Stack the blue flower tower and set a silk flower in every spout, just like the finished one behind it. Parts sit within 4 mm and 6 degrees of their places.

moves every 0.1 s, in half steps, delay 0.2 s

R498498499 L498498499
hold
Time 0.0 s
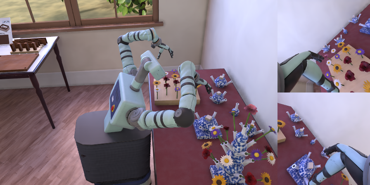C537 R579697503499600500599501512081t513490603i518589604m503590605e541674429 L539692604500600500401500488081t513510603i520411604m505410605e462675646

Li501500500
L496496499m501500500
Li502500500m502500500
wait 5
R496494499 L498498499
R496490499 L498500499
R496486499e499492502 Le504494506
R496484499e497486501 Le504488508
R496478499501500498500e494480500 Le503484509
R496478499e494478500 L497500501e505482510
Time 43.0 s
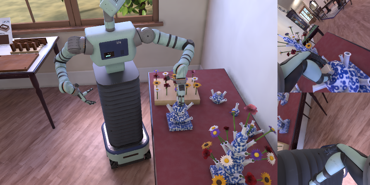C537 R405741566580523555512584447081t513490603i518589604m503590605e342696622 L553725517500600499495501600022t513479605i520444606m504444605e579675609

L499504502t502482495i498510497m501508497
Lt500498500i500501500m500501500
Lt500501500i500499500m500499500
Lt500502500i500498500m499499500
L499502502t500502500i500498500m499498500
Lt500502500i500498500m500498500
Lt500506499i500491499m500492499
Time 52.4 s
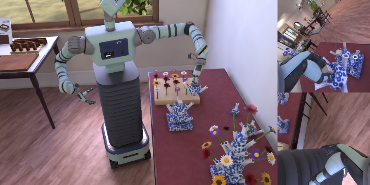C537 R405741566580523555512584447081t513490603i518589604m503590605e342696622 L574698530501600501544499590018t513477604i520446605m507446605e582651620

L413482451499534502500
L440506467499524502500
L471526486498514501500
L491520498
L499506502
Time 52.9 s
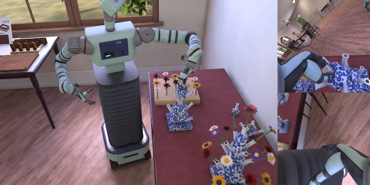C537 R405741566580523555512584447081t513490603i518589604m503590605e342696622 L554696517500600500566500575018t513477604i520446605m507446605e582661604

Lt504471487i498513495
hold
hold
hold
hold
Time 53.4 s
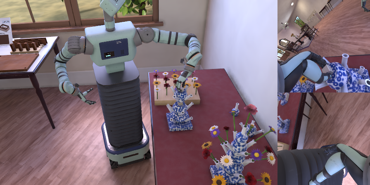C537 R405741566580523555512584447081t513490603i518589604m503590605e342696622 L554699517500600500567500574018t514477604i520446605m507446605e582663604

L497494505
hold
hold
L499494502
hold
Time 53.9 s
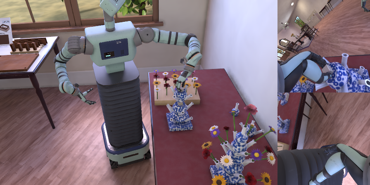C537 R405741566580523555512584447081t513490603i518589604m503590605e342696622 L553699517500600500567500574018t514477604i520446605m507446605e582662604

hold
L499498502
L499502502500502500500
L498504501
L498504501500502500500
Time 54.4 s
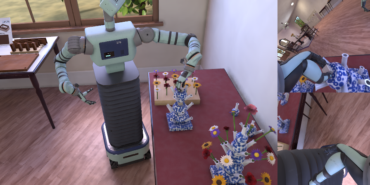C537 R405741566580523555512584447081t513490603i518589604m503590605e342696622 L554700517500600500568500573018t514477604i520446605m507446605e582663604

L496504501
L497504503
L499504502
L499504502
L499506502
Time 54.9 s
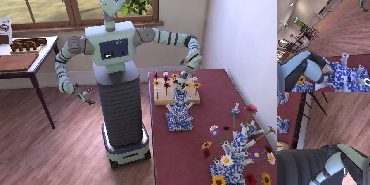C537 R405741566580523555512584447081t513490603i518589604m503590605e342696622 L554703517500600500569500573018t514477604i520446605m507446605e581665604

L499506502
L498504501
L496504501
L497506503
L499506502
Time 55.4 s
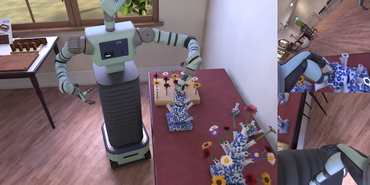C537 R405741566580523555512584447081t513490603i518589604m503590605e342696622 L554706517500600500569500573018t514477604i520446605m507446605e581666604

L499506502
L499506502
L499504502
L499504502
hold
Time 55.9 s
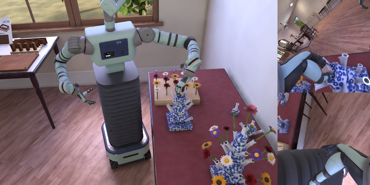C537 R405741566580523555512584447081t513490603i518589604m503590605e342696622 L554708517500600499569500573018t514477604i520446605m507446605e581668604

hold
Lt501482494i499508498m498510496
L499502502t500497500i500501500m500502500
Lt500501500i500499500m500499500
Lt500501500i500498500m501498500
Lt500501500i500498500m500498500
Lt500502500i500498500m500498500
Lt500507500i500493500m500492500
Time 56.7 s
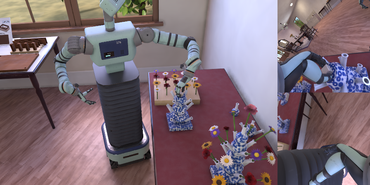C537 R405741566580523555512584447081t513490603i518589604m503590605e342696622 L553709517500600500569500573023t513479604i520444605m507444605e581668604

Li500492500m499490500
Lt500505500i500495500m499490499
Li500498500m499493499
Lm499499500
Lm500502500
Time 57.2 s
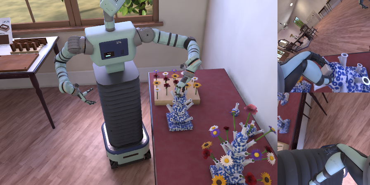C537 R405741566580523555512584447081t513490603i518589604m503590605e342696622 L553709517500600500569500573038t513485604i520437605m505433605e581668604

L498492501t500499500m500504501
L498480501
L501466502500498500500
L503450503500494500500
L511440509500486500500
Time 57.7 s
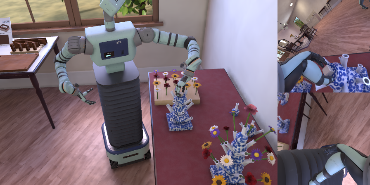C537 R405741566580523555512584447081t513490603i518589604m503590605e342696622 L554705517500600500568500573036t513485604i520437605m505436606e581666604

L532444524500476500500
L554456536500466500500
L567472545500462500500
L572484548500462500500
L574492547500462500500e489428564
